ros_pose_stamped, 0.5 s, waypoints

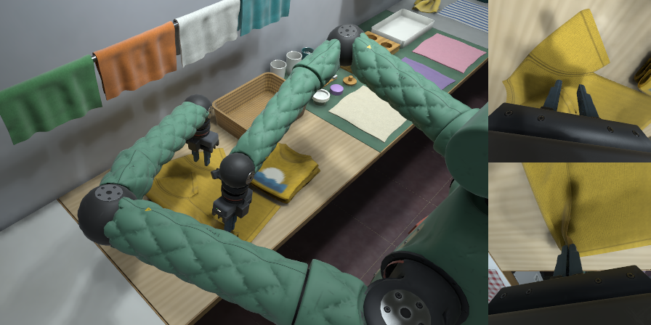R 568 145 65, -1 15 -99, 7 -99 -15, 2. L 828 20 57, -1 0 -100, -96 -29 1, 30. Base. Camera 63 620 1027, 48 -51 -71, -71 -70 2
right_pose: {position: {x: 0.5676, y: 0.1452, z: 0.0654}, orientation: {x: -0.997, y: -0.036, z: 0.001, w: 0.073}}
right_gripper: {position: 0.0021}
left_pose: {position: {x: 0.8282, y: 0.0201, z: 0.0569}, orientation: {x: 0.804, y: -0.595, z: -0.002, w: 0.003}}
left_gripper: {position: 0.0303}
base: {forward: 0.0000, left: 0.0000, turn_left: 0.000}

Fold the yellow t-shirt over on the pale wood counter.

right_pose: {position: {x: 0.5662, y: 0.1905, z: 0.0801}, orientation: {x: -0.999, y: -0.036, z: 0.000, w: 0.010}}
right_gripper: {position: 0.0002}
left_pose: {position: {x: 0.8283, y: 0.0206, z: 0.0567}, orientation: {x: 0.804, y: -0.595, z: -0.002, w: 0.003}}
base: {forward: 0.0000, left: -0.0001, turn_left: 0.000}
